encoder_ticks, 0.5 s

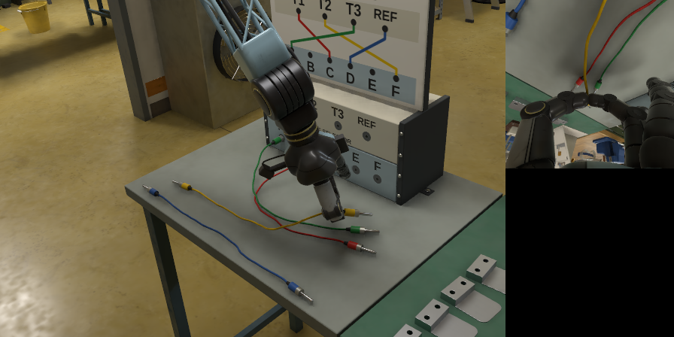R joints -2 83 -33 87 -76 -25 26, 764 -289 84, 28 -14 -95, 57 82 4, 0, tips 0 -13 158, 30 105 172, 0 6 160, -30 106 172. Torso joints 934. Camera 190 -979 735, 43 74 -52, 83 -55 -10
2021,2994,1669,3033,1189,1767,2340,0,0,-13,158,30,105,172,0,6,160,-30,106,172,934

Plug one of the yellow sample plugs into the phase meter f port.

2020,3035,1647,2928,1093,1671,2153,0,0,-2,152,30,95,176,0,-11,149,-30,109,170,934
